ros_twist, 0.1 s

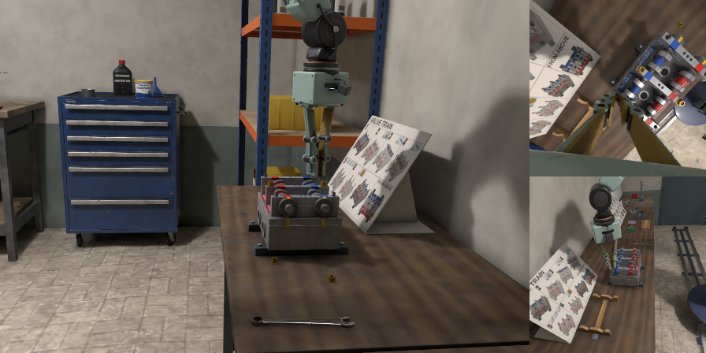R 312 -833 167, 0 0 -100, -51 86 0, 12. Base. Camera -879 -543 427, 96 -13 -23, -12 -99 3

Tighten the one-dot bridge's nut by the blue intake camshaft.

twist: {linear: {x: 0.003, y: -0.007, z: -0.001}, angular: {x: -0.03, y: -0.07, z: -1.56}}
gripper: {position: 0.000}
cmd_vel: {linear: {x: 0.000, y: 0.000}, angular: {z: 0.00}}
